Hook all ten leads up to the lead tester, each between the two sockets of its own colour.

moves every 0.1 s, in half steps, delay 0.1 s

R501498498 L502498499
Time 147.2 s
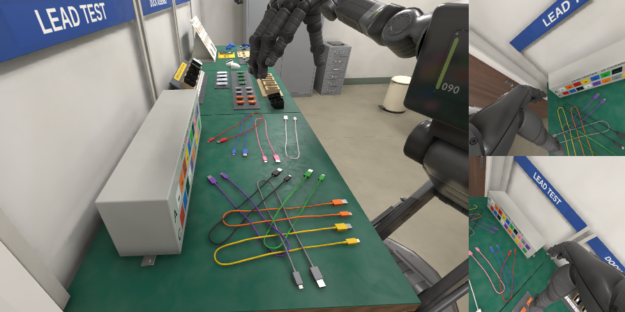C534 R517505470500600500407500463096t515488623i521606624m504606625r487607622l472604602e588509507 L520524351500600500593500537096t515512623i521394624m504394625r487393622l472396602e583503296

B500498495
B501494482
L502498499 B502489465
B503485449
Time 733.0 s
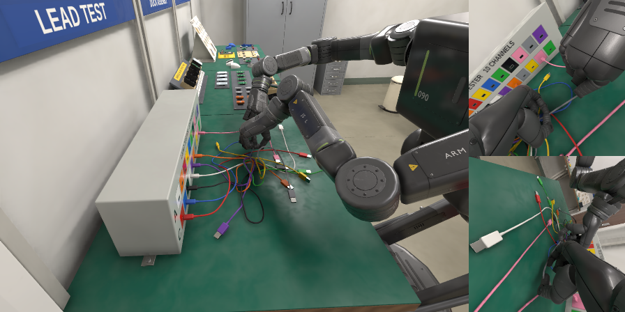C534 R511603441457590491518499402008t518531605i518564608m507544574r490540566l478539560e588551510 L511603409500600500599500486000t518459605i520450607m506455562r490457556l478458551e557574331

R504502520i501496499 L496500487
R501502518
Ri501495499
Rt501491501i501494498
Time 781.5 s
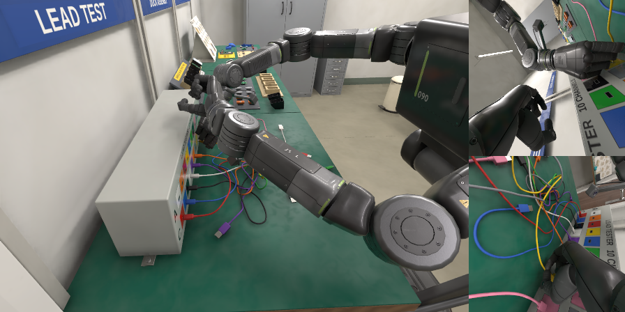C534 R474602418452587515504519402000t517540607i519551608m507545562r490544556l478542551e553540480 L467554397409498542459523412010t517471606i517435608m506457575r490460566l479461560e559572307

R499496498t503517488i504483487
Rt504520486i505480484
Rt504523483i505478481
Rt505525480i506476478
Rt505528477i507474475
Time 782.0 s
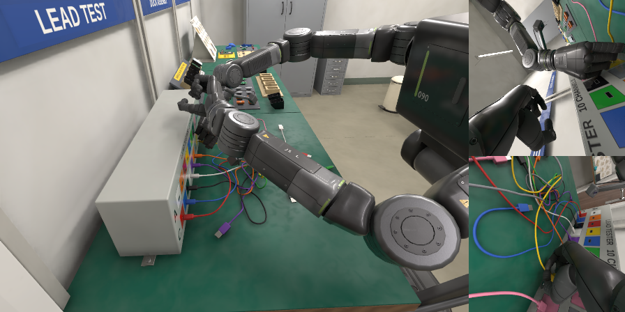C534 R474602417452587515504519402000t517540607i519551608m507545562r490544556l478542551e553540480 L467554397409498542459523412010t517471606i517435608m506457575r490460566l479461560e559572307

Rt506529474i507473472
R500496500501500502500t506529474
R502494499501500504500
R502492501500500508500
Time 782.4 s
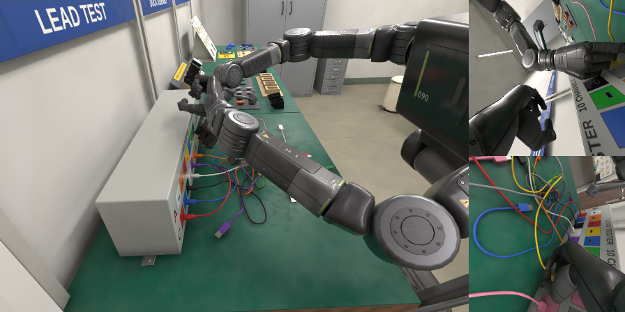C534 R474602418452586515504520402000t517541606i519551608m507545563r490544556l478542551e553540480 L467554397409498542459523412010t517471606i517435608m506457575r490460566l479461560e559572307

R502492501500498508500
R503490503500498508500e505492509
R503490503498498509500
R503490503498498509500
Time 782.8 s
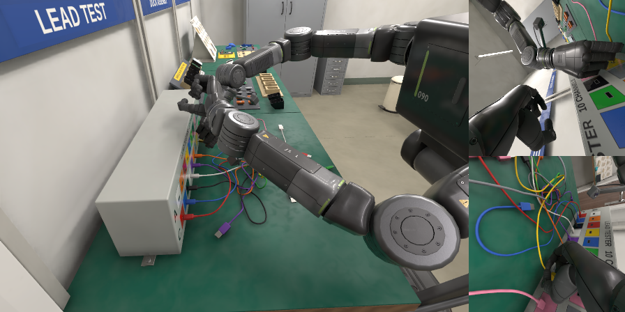C534 R474601418448584515504520402000t517541606i519552608m507545563r490544556l478542551e554539482 L467554397409498542459523412010t517471606i517435608m506457575r490460566l479461560e559572307

R504494501500498506500t506527476i507473474
R504494501501500504500t505524480i506475478m500500499r500500499l500501499
Rt504521484i505478482m500501497r500501498
Rt503517488i504481486
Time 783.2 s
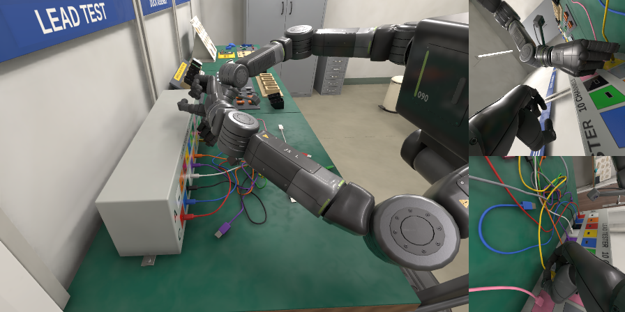C534 R474600419444582514504520402000t517541606i519552608m507545562r490544556l478542550e556539484 L467554397409498542459523412010t517471606i517435608m506457575r490460566l479461560e559572307

Rt503515490i504484488m500500499
Ri504483487m500499501r499500500
Rt503516489m500499502l500499501
R501498498r500499501
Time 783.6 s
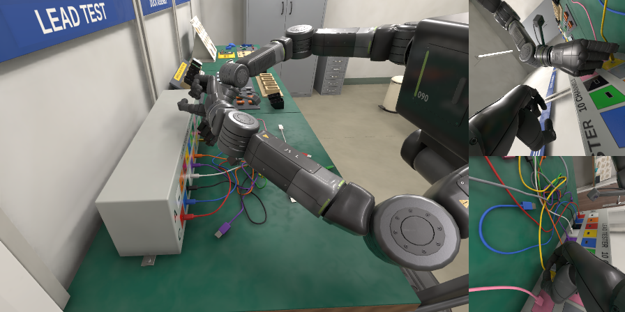C534 R474600419444581514504520402000t517540607i519552609m507546561r490544555l478543550e556539484 L467554397409498542459523412010t517471606i517435608m506457575r490460566l479461560e559572307

hold
R499498498507500502500m500500501
R498498499515500502500
R496496495521500502500
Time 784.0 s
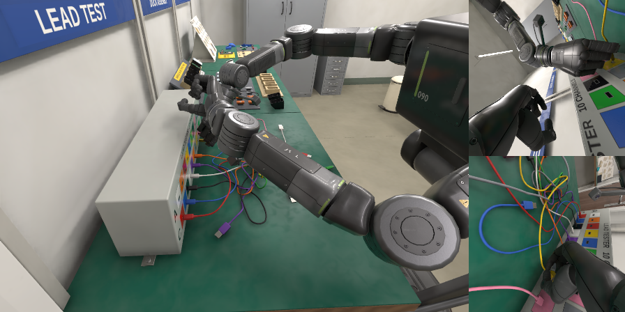C534 R474600419443581517504523403000t517540607i519552609m507545562r490543555l478542550e555538484 L467554397409498542459523412010t517471606i517435608m506457575r490460566l479461560e559572307

R494494495525500501500t504519486i505481484
R493494496521500502500t504522484i505479482
R491492497517500501500t505525481i506477479
R491494497504500501500t505527478i507475476
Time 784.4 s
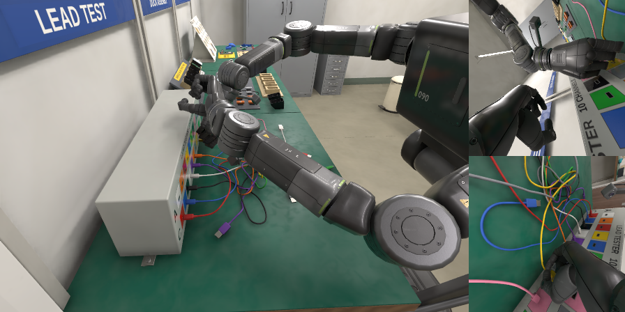C534 R474600419443577528504537407000t517540607i519551608m507545562r490543555l478542550e552535479 L467554397409498542459523412010t517471606i517435608m506457575r490460566l479461560e559572307

R489494497494500502500t506529475i507473473
Rt506530474i507472472
R492494502496500501500
R494496500t506529475
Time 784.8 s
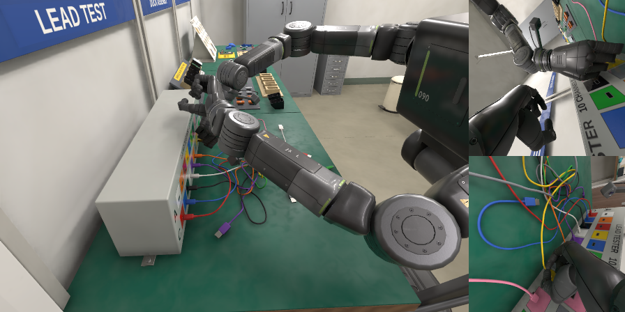C534 R473600418443578527504535407000t517541606i519552608m507545562r490543555l478542550e552535478 L467554397409498542459523412010t517471606i517435608m506457575r490460566l479461560e559572307

hold
hold
hold
R496498501488498502500
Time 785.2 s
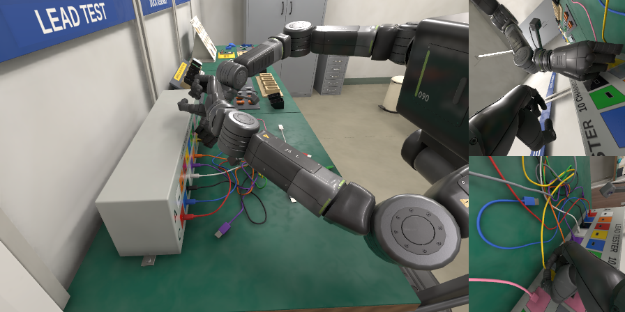C534 R473600418443578527504535406000t517542606i519552608m507545562r490543555l478542550e552535478 L467554397409498542459523412010t517471606i517435608m506457575r490460566l479461560e559572307

R496498501474498504500
R495498504468498505500e519526530
R495496504468500505500
R495496504470500505500
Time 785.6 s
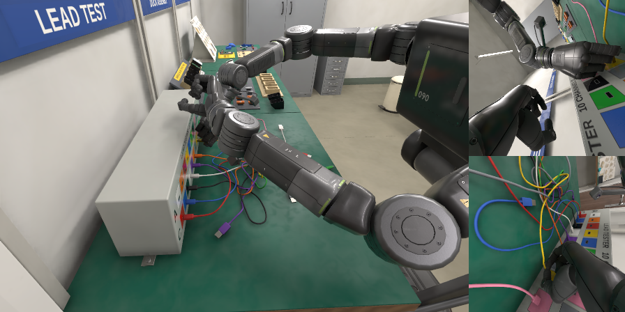C534 R473600418441580514504520402000t517542606i519552608m507545562r490543555l478542550e555539482 L467554397409498542459522412010t517471606i517435608m506457575r490460566l479461560e559572307

R495498504474500504500
R494498502484500503500
hold
hold
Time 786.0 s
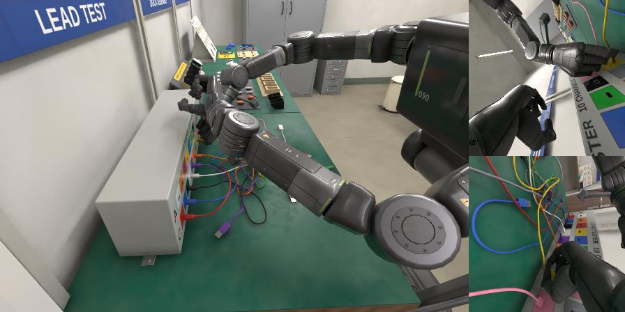C534 R473600418440580502504506400000t517542606i519552608m507545562r490543555l478542550e558544487 L467554397409498542459522412010t517471606i517435608m506457575r490460566l479461560e559572307

R492498500
R488498502
R485496500
R484496501
hold
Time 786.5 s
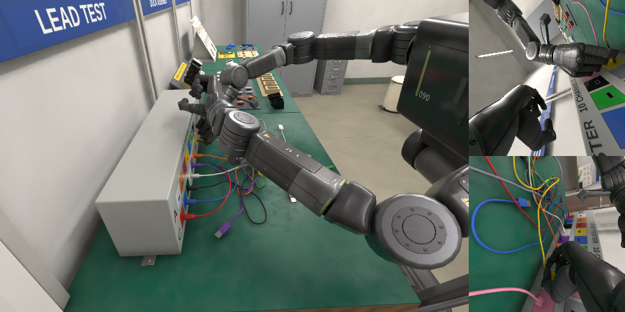C534 R472599418440580502504506400000t517542606i519553608m507545562r490543555l478542550e558544486 L467554397409498542459522412010t517471606i517435608m506457575r490460566l479461560e559572307

R487498504
R486498502t506527476
hold
R487500500 L499498498
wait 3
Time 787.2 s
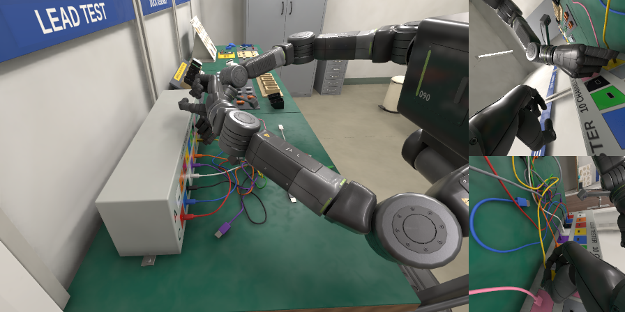C534 R472599418440580502504505400000t517542605i519553607m507545562r490543555l478542550e558544486 L467554397409498542459522412010t517471606i517435608m506457575r490460566l479461560e559571307

R496498499t505525480i506473477m500500501r500500501l501500501 L501502481
R503498497t503513491i503485489m500499505r500500503l501498502 L501506462
R505498496t501496499i500502498m500498510r500498508l501497505 L501508449
Rt500490501i498509500m500500508r500498505l501498508 L505506448
Rt500490501i498511500m500500506r500499503 L506502458
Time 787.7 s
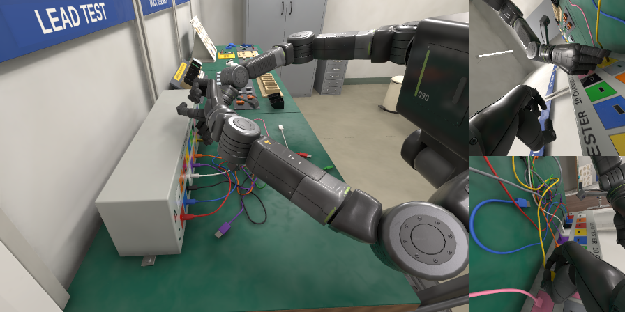C534 R473599418440580502504506400000t517540605i519553607m507544568r490542559l478540553e558544487 L467555391409498541459523412010t517471606i517435608m506457575r490460566l479461560e561573303

R504494499t500491502i499508501r500500502 L505500469
R508486500t500494502i499502501 L506498484
R513476500500502500500t500499501i500499501r500500502
R521472500500506500500t500502500i500499500r500500502
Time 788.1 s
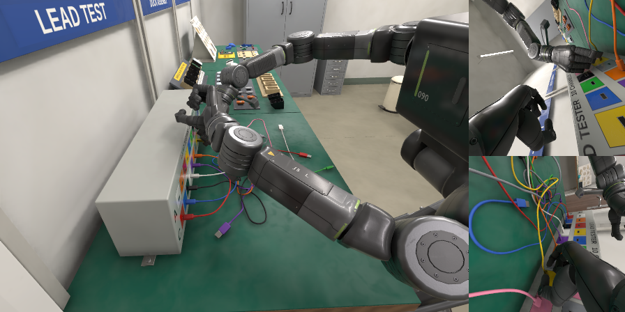C534 R473598418440580502504505400009t517530607i518563608m507544574r490541564l479539559e558543487 L467556385409498542459522412010t517471606i517435608m506457575r490460566l479461560e563573299

R530476501499512498500e509472516 L502498499
R541484504498520494500r500499501e515466523
R551488510496526493500r500499501
R559494516496532493500
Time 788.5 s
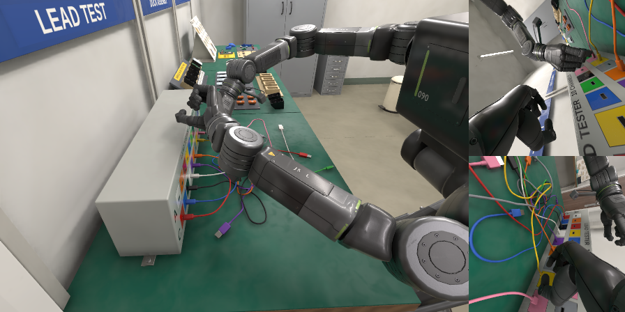C534 R478594418441581506496505400007t517531607i518562608m507544574r490541565l479539559e561538491 L467556385409498542459523412010t517471606i517435608m506457575r490460566l479461560e563574299

R563496521494534494500
R566498524493536492500
R566498524493536492500
R565496522493536492500
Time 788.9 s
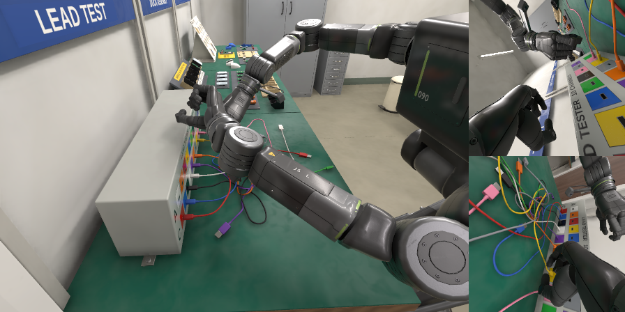C534 R489594422446583514477502403006t517532607i518562608m507544574r490540566l479539559e568536498 L468556385409498542459523412010t517471606i517435608m506457575r490460566l479461560e563574299

R563498523494536494500
R563498523496536493500
R565498522495536491500
R565498522493536492500
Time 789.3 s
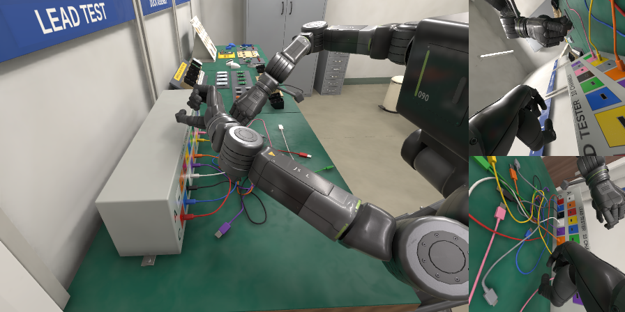C534 R503594428457587524452500413006t517532607i518562608m507544574r490540566l479539559e575538504 L468556385409498542459523412010t517471606i517435608m506457575r490460566l479461560e563574299

R565498522493536492500e524500516
R558498520496534493500
R551498516496528495500
R539498513496522495500
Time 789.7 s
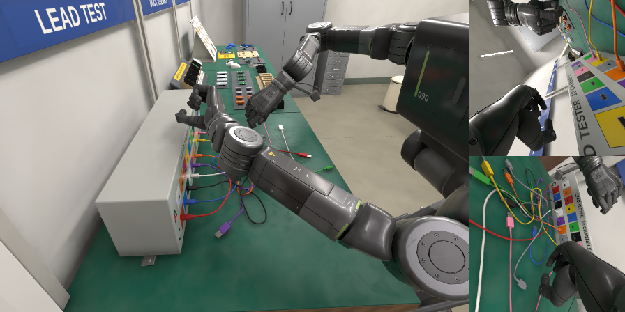C534 R516594433468590529432499427006t517532607i518562608m507544574r490540566l479539559e580539508 L468556385409498542459523412010t517471606i517435608m506457575r490460566l479461560e563574299

R530498508499516496500
R516498504
R506498500
hold
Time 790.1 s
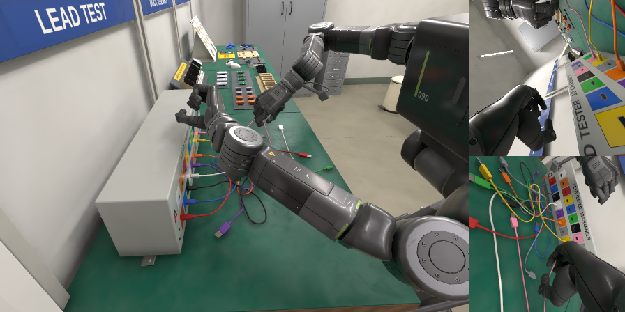C534 R522594435473591531424500435006t517532607i518562608m507544574r490540566l479539559e582539509 L468556385409498542459522412010t517471606i517435608m506457575r490460566l479461560e563574299

hold
R501520498497494505500
R503542495497488509500
R505552496497486509500
R505544496498488509500
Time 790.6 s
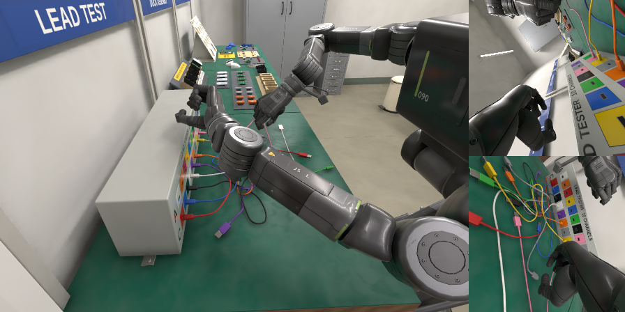C534 R522598435470591529426497433006t517532607i518562608m507544574r490540566l479539559e583541510 L467556385409498542459523412010t517471606i517435608m506457575r490460566l479461560e563574299

R504534499500492506500
R501524498
R501518498
R501516498
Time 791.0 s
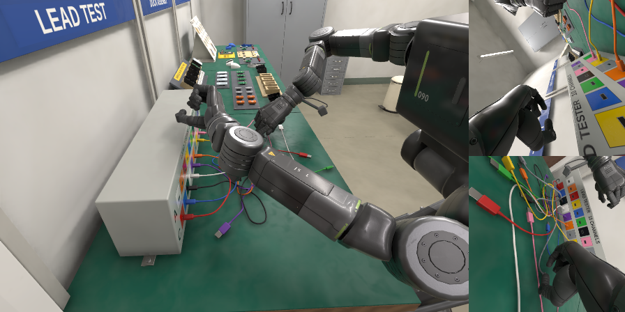C534 R522606435464590527431494428006t517532607i518562608m507544574r490540566l479539559e585545510 L468556385409498542459522412010t517471606i517435608m506457575r490460566l479461560e563574299

R502510499
hold
hold
hold
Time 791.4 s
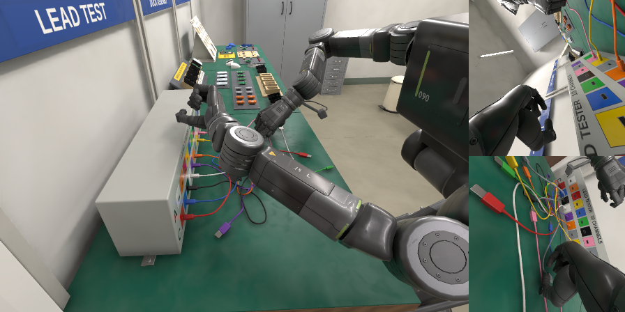C534 R522607434464590527431494428006t516532606i518562608m507544574r490540566l479539559e585546510 L468556385409498542459522412010t517471606i517435608m506457575r490460566l479461560e563574299

Rt501504501i500495500
hold
R500504500498500501500t501499501i500495500
Ri501495500
Ri501495500
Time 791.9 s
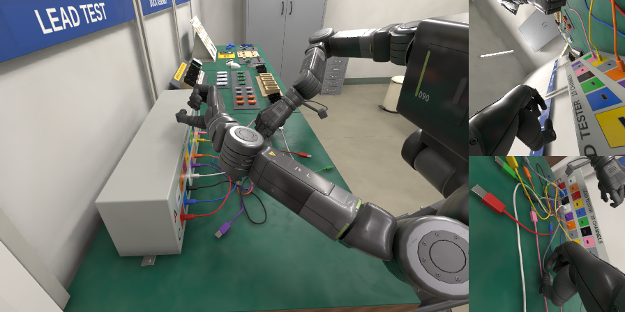C534 R522607435464590526431493428003t516533606i518557608m507544574r490540566l479539559e585546510 L468556385409498542459523412010t517471606i517435608m506457575r490460566l479461560e563574299

Ri501495500
Ri500495499
Ri500495499
Rt502500501i500499500
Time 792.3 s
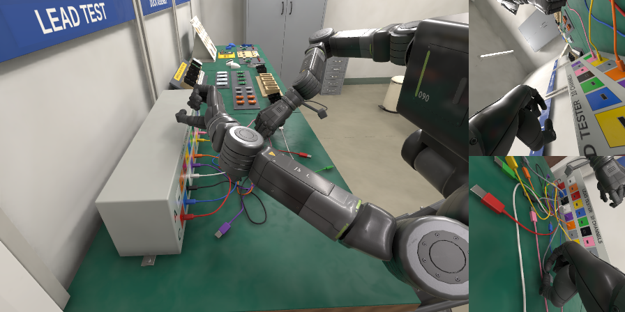C534 R522607434464590526431493428001t516532605i519551608m507544574r490540566l479539559e585546510 L468556385409498542459523412010t517471606i517435608m506457575r490460566l479461560e563574299

Rt502504500i501498499m500500499r500500499l500500499
Rt501500500i500499499m500500501r500501500l500500501
Rt502502500i501496498m500500499r500500499l500500499
R498504499t502505498i501494496m500500497r500500497l500500497
